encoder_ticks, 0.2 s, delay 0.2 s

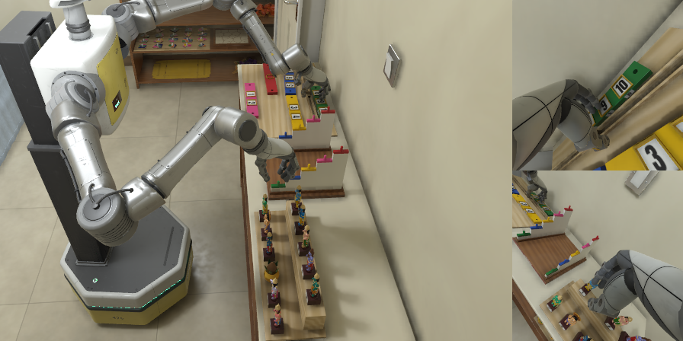R joints 44 72 -25 118 76 -75 23, 631 -338 235, 0 0 -100, 90 44 0, 28, tips 15 29 134, 25 72 135, 6 73 135, -11 73 131. L joints 93 49 -123 82 61 -47 76, 790 338 44, -11 30 -95, -99 -14 7, 54, tips 13 -15 134, 25 -86 135, 6 -86 136, -11 -87 131. Torso joints 669. Base. Camera 605 -1189 1045, -2 73 -68, 100 4 1
2552,2872,1765,3385,2909,1196,2312,28,15,29,134,25,72,135,6,73,135,-11,73,131,3101,2603,654,2984,2745,1514,2913,54,13,-15,134,25,-86,135,6,-86,136,-11,-87,131,669,0,0,2048

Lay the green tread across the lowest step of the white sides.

2553,2871,1764,3384,2908,1195,2312,28,15,29,134,25,73,135,7,73,135,-11,74,131,3089,2617,654,2983,2732,1526,2910,54,13,-15,134,25,-86,135,6,-86,136,-11,-86,131,669,0,0,2048
